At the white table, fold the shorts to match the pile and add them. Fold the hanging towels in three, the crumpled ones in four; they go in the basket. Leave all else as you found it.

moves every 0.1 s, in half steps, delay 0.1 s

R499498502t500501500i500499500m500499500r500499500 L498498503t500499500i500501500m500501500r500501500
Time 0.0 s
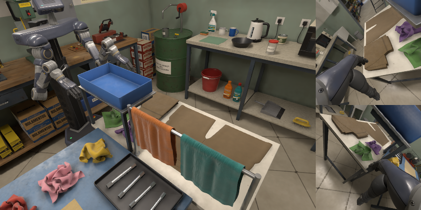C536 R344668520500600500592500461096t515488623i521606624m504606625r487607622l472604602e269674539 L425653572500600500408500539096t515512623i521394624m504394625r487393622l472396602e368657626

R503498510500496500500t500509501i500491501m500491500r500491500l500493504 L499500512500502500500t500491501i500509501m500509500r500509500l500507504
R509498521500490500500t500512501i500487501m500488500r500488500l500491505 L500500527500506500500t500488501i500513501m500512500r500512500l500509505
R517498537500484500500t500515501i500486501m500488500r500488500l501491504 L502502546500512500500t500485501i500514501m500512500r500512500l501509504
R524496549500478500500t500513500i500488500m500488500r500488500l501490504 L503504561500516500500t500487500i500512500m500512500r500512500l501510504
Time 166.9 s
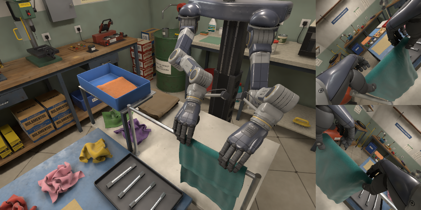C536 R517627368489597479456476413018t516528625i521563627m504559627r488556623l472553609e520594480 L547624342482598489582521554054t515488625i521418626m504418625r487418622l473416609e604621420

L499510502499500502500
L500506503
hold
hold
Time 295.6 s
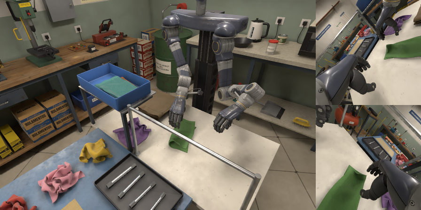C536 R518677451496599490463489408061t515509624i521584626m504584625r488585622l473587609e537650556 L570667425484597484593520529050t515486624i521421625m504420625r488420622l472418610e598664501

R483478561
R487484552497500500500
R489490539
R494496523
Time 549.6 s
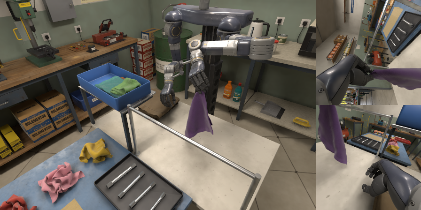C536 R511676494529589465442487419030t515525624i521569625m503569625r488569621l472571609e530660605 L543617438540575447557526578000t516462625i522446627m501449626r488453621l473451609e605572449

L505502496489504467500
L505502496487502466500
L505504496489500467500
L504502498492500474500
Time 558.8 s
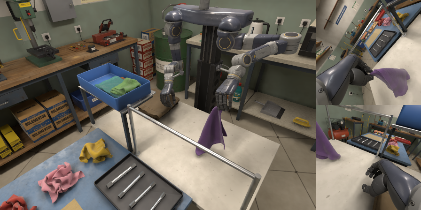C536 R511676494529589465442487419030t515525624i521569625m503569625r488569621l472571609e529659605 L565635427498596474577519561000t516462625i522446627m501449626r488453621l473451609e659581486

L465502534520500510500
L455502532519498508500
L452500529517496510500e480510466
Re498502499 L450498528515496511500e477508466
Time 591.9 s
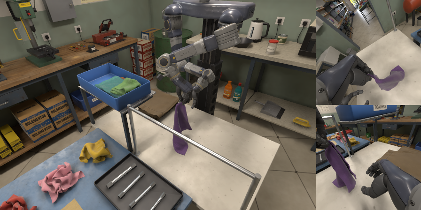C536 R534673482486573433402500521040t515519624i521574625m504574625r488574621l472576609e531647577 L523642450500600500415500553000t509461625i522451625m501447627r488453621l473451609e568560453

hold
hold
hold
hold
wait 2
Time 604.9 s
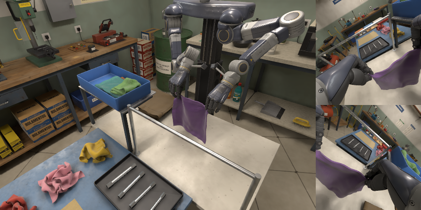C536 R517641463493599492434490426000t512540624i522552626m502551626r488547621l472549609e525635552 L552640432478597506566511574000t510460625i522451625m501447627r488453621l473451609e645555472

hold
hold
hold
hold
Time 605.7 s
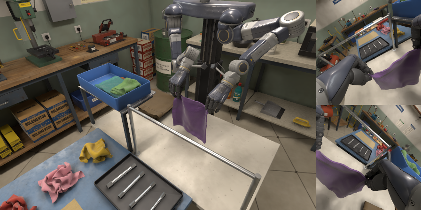C536 R517641463493599492434490426000t512540624i522552626m502551626r488547621l472549609e525635552 L552640432478597506566511574000t510460625i522451625m501447627r488453621l473451609e645555472

Le503508500
Le518538506
Le529566511
Le525576513
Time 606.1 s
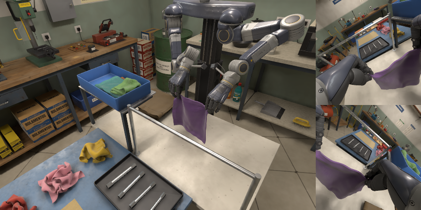C536 R517641463493599492434490426000t512540624i522552626m502551626r488547621l472549609e525635552 L552640432478597506566511574000t510460625i522450625m501447627r488453621l473451609e647559473

Le521584515
Re500498497 Le519588518
Le513586519
Le503590520
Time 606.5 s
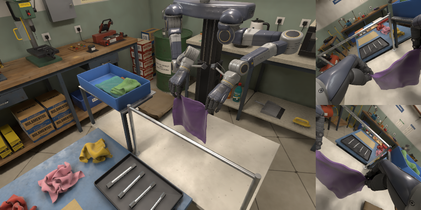C536 R517640463493599492434490426000t512540624i522552626m502551626r488547621l472549609e525636551 L552640433477597506566511574000t510460625i522450625m501447627r488453621l473451609e653577476

Le499590522
Le489592522
Le482590522
Le475586521
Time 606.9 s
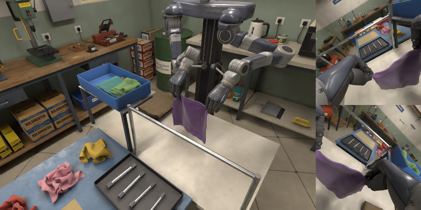C536 R517641463493599492434490426000t512540624i522552626m502551626r488547621l472549609e525636552 L552640433477597506566511574000t510460625i522450625m501447627r488453621l473451609e653597481

Le468584521
Le462580522
Le456576520
Le454566519
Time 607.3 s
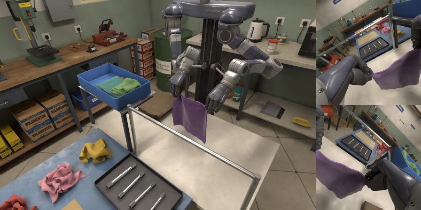C536 R517640463493599492434490426000t512540624i522552626m502551626r488547621l472549609e525635552 L552640432477597506566511574000t510460625i522450625m501447627r488453621l473451609e646615487

hold
hold
hold
hold
hold
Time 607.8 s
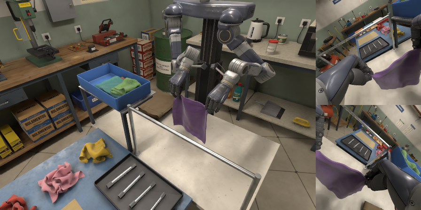C536 R517641463493599492434490426000t512540624i522552626m502551626r488547621l472549609e525635552 L552641433478597506566511574000t510460625i522450625m501447627r488453621l473451609e641624489

hold
R500500510 L501498508
R504500518498500499500 L505500516
R508502526 L510502524497500500500
R509504531497500500500 L512502528
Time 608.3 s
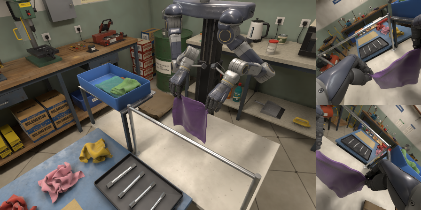C536 R518641465494599492433490426000t512540624i522552626m502551626r488547621l472549609e525636553 L553641434478597506566511574000t510460625i522450625m501447627r488453621l473451609e641624491

R511504535497500500500 L514502532
R510504537 L515504533498500499500e496522539
R510504534498500499500 L514504532e465552551
R509504531496500499500 L509502529497502500500e413586563
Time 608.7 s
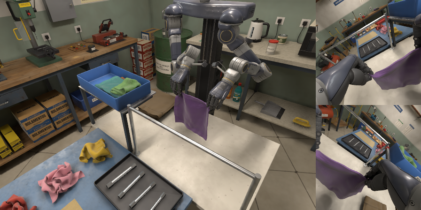C536 R520642472494599490433489426000t512540624i522552626m502551626r488547621l472549609e525640558 L556642441478597504566512574000t510460625i522450625m501447627r488453621l473451609e642628499

R508504533 L510504530e376596568
R509504536498498499500 L514506532498500499500e370576567
R511504535498498499500 L515506533e385548560
R513504534498500499500 L514504532497500498500e402528550
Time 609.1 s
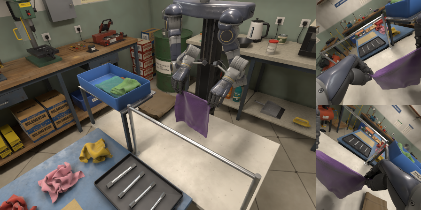C536 R522643479495599488434487426000t512540624i522552626m502551626r488547621l472549609e525643564 L558643447477597503566514574000t510460625i522450625m501447627r488453621l473451609e618646514

R509504529498500499500 L513504527e426516538
R505502524497500500500 L509504521e450508525
R504502515 L505502516e472504514
hold
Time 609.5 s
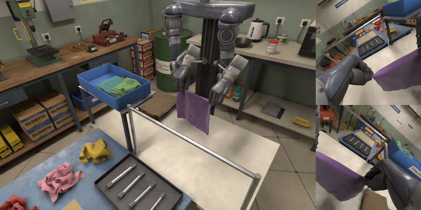C536 R524644484495599486434486427000t512540624i522552626m502551626r488547621l472549609e525645570 L561644451478597501566514574000t510460625i522450625m501447627r488453621l473451609e600650523

hold
R500498503
hold
hold
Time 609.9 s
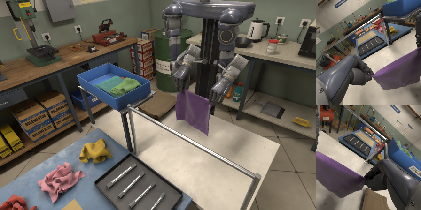C536 R524644485494599486434486427000t512540624i522552626m502551626r488547621l472549609e525646570 L561644452478598501566514574000t510460625i522450625m501447627r488453621l473451609e599651524

hold
hold
hold
hold
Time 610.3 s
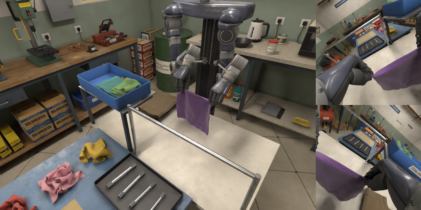C536 R524644485495599486434486427000t512540624i522552626m502551626r488547621l472549609e525646570 L561644452478598502566514574000t510460625i522450625m501447627r488453621l473451609e599651524

hold
hold
hold
hold
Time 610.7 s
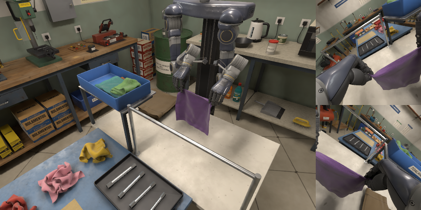C536 R524644485495599486434486427000t512540624i522552626m502551626r488547621l472549609e525646570 L561644452478598502566514574000t510460625i522450625m501447627r488453621l473451609e599651524

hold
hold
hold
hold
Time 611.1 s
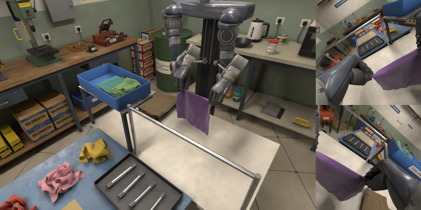C536 R524644485495599486434486427000t512540624i522552626m502551626r488547621l472549609e525646570 L561644452478598502566514574000t510460625i522450625m501447627r488453621l473451609e599651524

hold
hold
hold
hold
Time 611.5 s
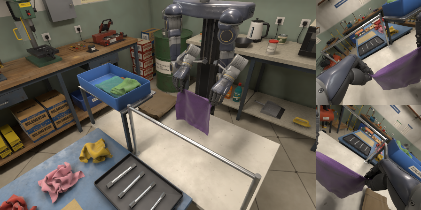C536 R524644485495599486434486427000t512540624i522552626m502551626r488547621l472549609e525646570 L561644452478598502566514574000t510460625i522450625m501447627r488453621l473451609e599651524

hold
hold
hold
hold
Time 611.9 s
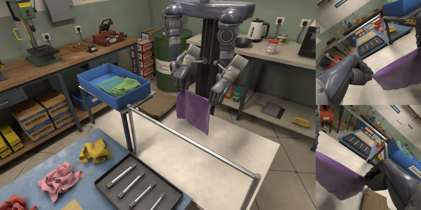C536 R524644485495599486434486427000t512540624i522552626m502551626r488547621l472549609e525646570 L561644452478598502566514574000t510460625i522450625m501447627r488453621l473451609e599651524

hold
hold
R500500503 L499500502
R497506498 L497506498
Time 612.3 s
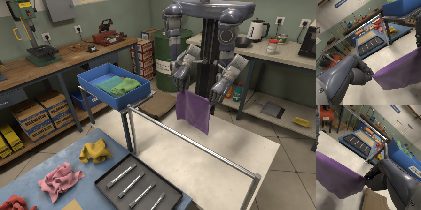C536 R524644485495599486434486427000t512540624i522552626m502551626r488547621l472549609e525646570 L561644452478598502566514574000t510460625i522450625m501447627r488453621l473451609e599651524

R490514493 L492514494
R485522487 L484520488
R481528482 L480526483
R479530478 L478530479e487500501
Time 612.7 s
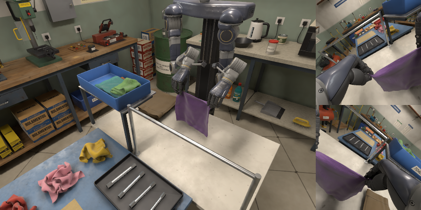C536 R522648482495599486434486426000t512540624i522552626m502551626r488547621l472549609e524646571 L558648449478598502566514574000t510460625i522450625m501447627r488453621l473451609e598651524

R478532476 L476532478
R476530475 L475532477
R474530474 L476528472
R474528471 L474528471
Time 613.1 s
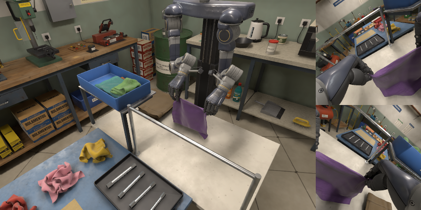C536 R517655476495599486434486426000t512540624i522552626m502551626r488547621l472549609e523646571 L553655444478598502566514574000t510460625i522450625m501447627r488453621l473451609e597651524

R473526473 L474528471
R473526473 L473526473
R473528473 L473526473
R474530474 L474528474
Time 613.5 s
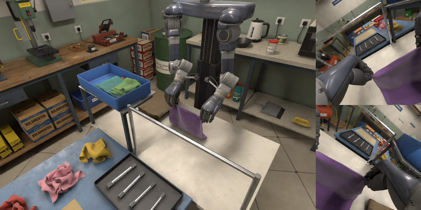C536 R510662469495599487434486427000t512540624i522552626m502551626r488547621l472549609e522645569 L547662437478598502566513574000t510460625i522450625m501447627r488453621l473451609e602650518

R476530475 L476530475
R476532478 L476532478
R478534476 L476532478
R478534476 L478534479
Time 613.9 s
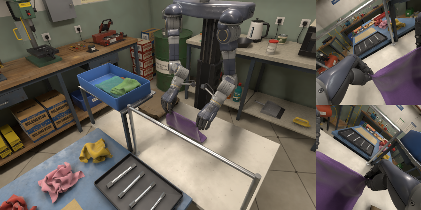C536 R505669463495599487434486426000t512540624i522552626m502551626r488547621l472549609e520644566 L542669431478598502566513574000t510460625i522450625m501447627r488453621l473451609e605649513

R478534479 L479534478
R481534482 L480534480
R483530483 L483530483
R485524487 L487524488
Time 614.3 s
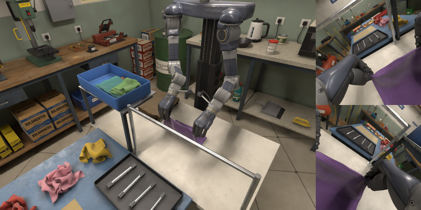C536 R501677458495599486434486426000t512540624i522552626m502551626r488547621l472549609e519643563 L537677426478598502566514574000t510460625i522450625m501447627r488453621l473451609e606648507

R490518493 L491518491
R496508499 L495508496
R499502502 L499500502
hold
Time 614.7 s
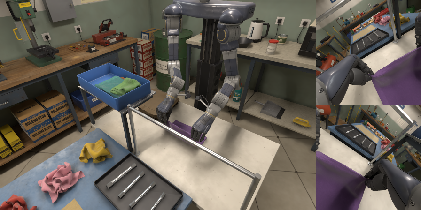C536 R499681456495599486434486427000t512540624i522552626m502551626r488547621l472549609e519642562 L535680423478598502566514574000t510460625i522450625m501447627r488453621l473451609e607647505

hold
hold
hold
hold
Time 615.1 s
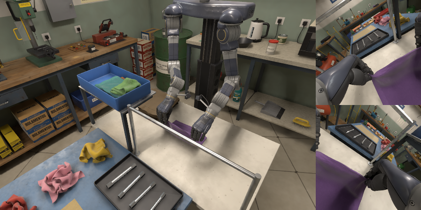C536 R499681456495599486434486427000t512540624i522552626m502551626r488547621l472549609e518642562 L535680424478598501566514574000t510460625i522450625m501447627r488453621l473451609e607648505

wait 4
R496498499502500501500 L497498498
R492498494 L493498493500500503500
R490498490503500502500 L490500490504502505500
R488500486504500505500 L487500488504502505500
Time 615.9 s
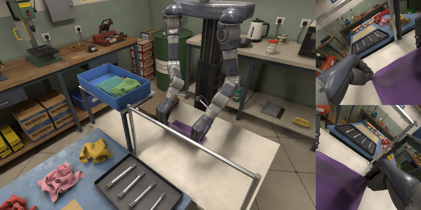C536 R498681455494599487434487426000t512540624i522552626m502551626r488547621l472549609e518641561 L534680422477597502566514574000t510460625i522450625m501447627r488453621l473451609e607647504

R486500482504502505500 L486500485504500505500
R485502484504502505500 L485500484504500505500
R483500483504500505500 L484500481504502505500
R483500483504500505500 L483500483504502505500
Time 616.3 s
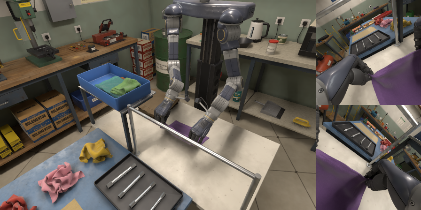C536 R494681451490599491433486427000t512540624i522552626m502551626r488547621l472549609e518638555 L531681418473596506566514574000t510460625i522450625m501447627r488453621l473451609e607645497

R485500484504500505500 L485502484504500505500
R485502484504500505500 L485502484504500505500
R485502484502502504500 L485502484
R486502485502502504500 L486500485502502504500
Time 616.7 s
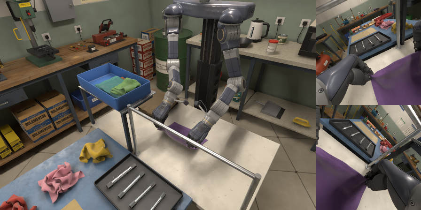C536 R490682447487599494434486426000t512540624i522552626m502551626r488547621l472549609e516634550 L527682414470595509566514574000t510460625i522450625m501447627r488453621l473451609e607643491

R490500490502500504500 L490500490
R492498494 L493500493
R496498499500500500500
L499496502500500500500
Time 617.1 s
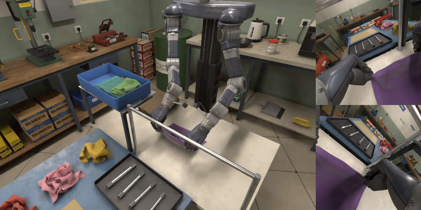C536 R488682444485599495434486426000t512540624i522552626m502551626r488547621l472549609e516631546 L525682411468594510566514573000t510460625i522450625m501447627r488453621l473451609e606641487

hold
R500498503
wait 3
R506496509 L505496511
R513494517497500498500 L512494518498500499500
